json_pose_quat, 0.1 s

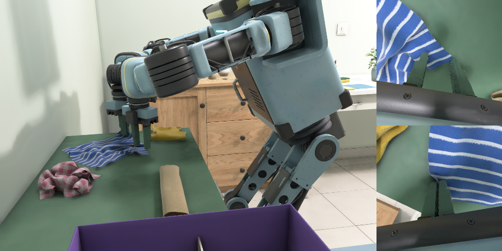R 509 -68 808, 0 0 -100, 66 75 0, 2. L 443 99 813, 1 0 -100, -73 69 -1, 36. Base. Camera 393 1085 1153, -10 -95 -28, -99 11 -4
{"right": {"position": [0.509, -0.068, 0.808], "rotation": [0.001, 0.352, 0.936, -0.001], "gripper": 0.002}, "left": {"position": [0.443, 0.099, 0.813], "rotation": [0.003, -0.396, 0.918, -0.002], "gripper": 0.036}, "base": [0.000, 0.000, 0.000]}

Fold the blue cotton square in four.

{"right": {"gripper": 0.003}, "left": {"position": [0.441, 0.100, 0.798], "rotation": [0.003, -0.388, 0.922, -0.002]}}
